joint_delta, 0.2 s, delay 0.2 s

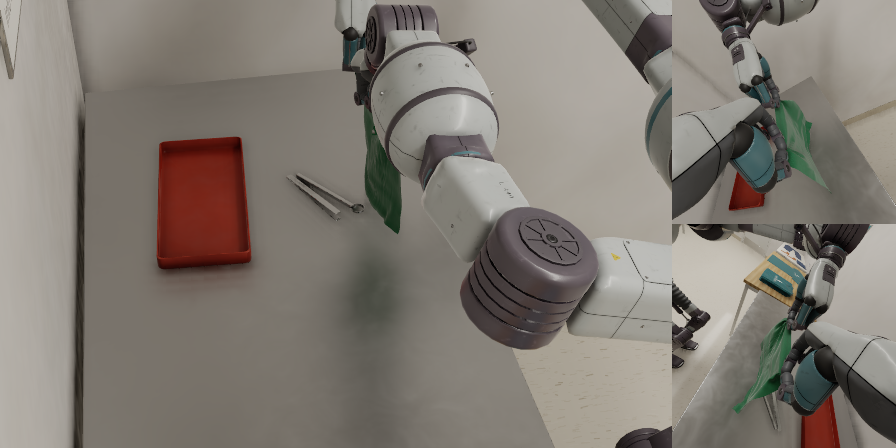R joints 3 103 48 97 136 -85 -62, 604 -463 224, 1 2 -100, 17 99 2, 0, tips 24 51 133, 28 66 135, 9 56 79. L joints 142 9 -85 96 101 -58 10, 600 -308 225, 1 -4 -100, -19 98 -4, 0, tips 24 -50 133, 28 -67 135, 9 -56 78. Torso joints 310. Base. Camera 873 1093 1135, -11 -78 -61, -99 15 -1

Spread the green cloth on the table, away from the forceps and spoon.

R537467510651485552621500t502509495i501491494m500500501 L512610510652504498551500t502491495i501509495m500500500 B500500500
